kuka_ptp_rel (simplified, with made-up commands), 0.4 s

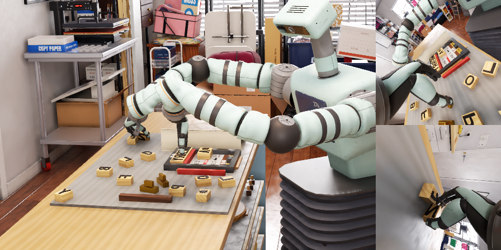R joints 102 62 -94 77 119 -143 130, 574 -412 30, -55 -38 -75, 56 -83 0, 36, tips 13 14 105, 18 62 106, 3 62 105. L joints 95 40 -44 65 150 -119 -21, 580 75 122, 0 1 -100, 36 93 0, 53, tips 13 -6 105, 18 -72 105, 4 -72 105. Torso joints 146. Base. Camera 1063 1618 617, -30 -92 -26, -95 32 -3

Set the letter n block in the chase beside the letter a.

R: PTP_REL {A1 1.50, A2 1.12, A3 0.03, A4 1.33, A5 0.74, A6 -0.19, A7 0.41}
R: GRIP(20.1)
R: SET_thumb({thumb_x 0.0, thumb_y 3.0, thumb_z -1.0})
R: SET_index({index_x -0.8, index_y -3.6, index_z -1.8})
R: SET_middle({middle_x 0.0, middle_y -1.2, middle_z -0.6})
L: PTP_REL {A1 -0.02, A2 0.05, A3 0.01, A4 0.11, A5 0.00, A6 0.03, A7 0.04}
L: GRIP(53.5)
